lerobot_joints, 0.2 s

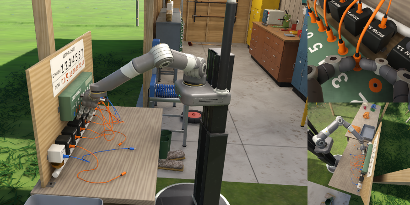R joints -50 66 -52 91 -23 40 -66, 726 -47 269, 32 -74 -59, 16 66 -73, 6, tips 0 -18 159, 30 95 176, 0 11 161, -30 94 176. Torso joints 943. Base. Camera 589 1739 1005, -15 -91 -38, -99 15 3
{"j1.pos": -50.2, "j2.pos": 66.2, "j3.pos": -52.2, "j4.pos": 91.3, "j5.pos": -23.1, "j6.pos": 39.7, "j7.pos": -66.0, "grip.pos": 4, "thumb_x.pos": 0.0, "thumb_y.pos": -17.9, "thumb_z.pos": 158.7, "index_x.pos": 30.3, "index_y.pos": 94.6, "index_z.pos": 176.0, "middle_x.pos": 0.0, "middle_y.pos": 11.1, "middle_z.pos": 160.6, "ring_x.pos": -30.3, "ring_y.pos": 93.8, "ring_z.pos": 176.2, "t1.pos": 942.6, "forward.pos": 0.0, "left.pos": 0.0, "turn_left.pos": 0.0}

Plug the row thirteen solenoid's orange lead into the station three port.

{"j1.pos": -49.9, "j2.pos": 66.3, "j3.pos": -52.1, "j4.pos": 90.6, "j5.pos": -22.6, "j6.pos": 40.9, "j7.pos": -65.5, "grip.pos": 5, "thumb_x.pos": 0.0, "thumb_y.pos": -19.9, "thumb_z.pos": 158.7, "index_x.pos": 30.3, "index_y.pos": 94.3, "index_z.pos": 176.4, "middle_x.pos": 0.0, "middle_y.pos": 13.1, "middle_z.pos": 160.6, "ring_x.pos": -30.3, "ring_y.pos": 94.5, "ring_z.pos": 175.9, "t1.pos": 942.5, "forward.pos": 0.3, "left.pos": 0.0, "turn_left.pos": 0.0}
